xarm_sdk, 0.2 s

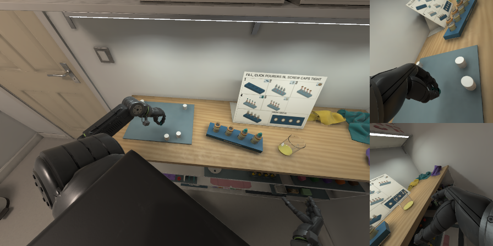R 411 -271 919, 77 54 -34, 57 -82 0, 81, tips 13 -10 103, 18 89 104, 4 90 105, -11 90 102, -24 88 86. L 376 403 933, 0 1 -100, -97 25 0, 5, tips 13 -29 105, 20 -45 105, 5 -49 105, -8 -34 51, -18 -34 46. Base. Head 36 52. Camera 111 45 1473, 50 36 -79, 59 -81 0
right.set_servo_cartesian([410.5, -271.2, 919.5, -179.2, -70.2, 34.1])
right.set_gripper_position(850)
right.move_thumb(12.6, -10.2, 102.9)
right.move_index(17.8, 89.0, 104.3)
right.move_middle(3.7, 89.6, 105.3)
right.move_ring(-11.1, 89.8, 102.1)
right.move_little(-23.6, 87.7, 85.8)
left.set_servo_cartesian([375.9, 403.4, 932.5, -180.0, 0.4, -104.3])
left.set_gripper_position(53)
left.move_thumb(13.1, -29.4, 104.9)
left.move_index(20.2, -45.3, 105.0)
left.move_middle(5.4, -48.8, 105.4)
left.move_ring(-8.2, -34.4, 50.7)
left.move_little(-18.1, -33.6, 46.2)
base.move(0.0, 0.0, 0.0)
head.move(35.9, 52.2)

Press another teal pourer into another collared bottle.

right.set_servo_cartesian([410.8, -271.3, 919.3, -179.1, -70.2, 34.0])
right.move_middle(3.7, 89.8, 105.3)
right.move_little(-23.6, 87.8, 85.9)
left.set_servo_cartesian([392.4, 338.9, 952.0, -180.3, 0.0, -116.8])
left.set_gripper_position(0)
left.move_thumb(13.1, -38.4, 101.9)
left.move_index(19.8, -43.4, 104.4)
left.move_middle(5.1, -44.6, 103.5)
left.move_ring(-8.2, -35.4, 48.7)
left.move_little(-18.1, -34.6, 44.2)
base.move(-0.1, 0.0, 0.0)
